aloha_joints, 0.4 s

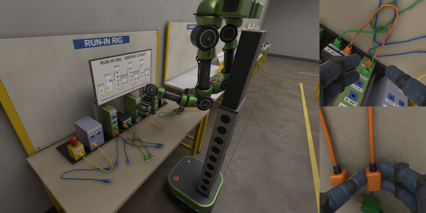R joints -17 -19 89 -43 -53 -93, 363 -191 19, 9 8 -99, -69 73 0, 12, tips 0 -14 145, 12 15 147, -12 15 146. L joints 42 -16 125 -20 -86 -100, 345 449 243, 41 -7 -91, -41 87 -26, 31, tips 0 24 145, 12 -23 147, -12 -23 146. Torso joints 817. Base. Camera -258 1066 843, 50 -71 -50, -80 -60 5
[0.738, -0.271, 2.175, -0.348, -1.495, -1.749, 0.24, 0.000, 0.024, 0.145, 0.012, -0.023, 0.147, -0.012, -0.023, 0.146, -0.291, -0.330, 1.552, -0.743, -0.917, -1.618, 0.10, 0.000, -0.014, 0.145, 0.012, 0.015, 0.147, -0.012, 0.015, 0.146, 0.817, 0.000, 0.000, 0.000]

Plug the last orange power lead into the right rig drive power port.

[0.738, -0.271, 2.175, -0.348, -1.495, -1.749, 0.24, 0.000, 0.024, 0.145, 0.012, -0.023, 0.147, -0.012, -0.023, 0.146, -0.326, -0.347, 1.673, -0.706, -1.027, -1.655, 0.00, 0.000, -0.004, 0.141, 0.012, 0.004, 0.143, -0.012, 0.006, 0.143, 0.817, 0.000, 0.000, 0.000]
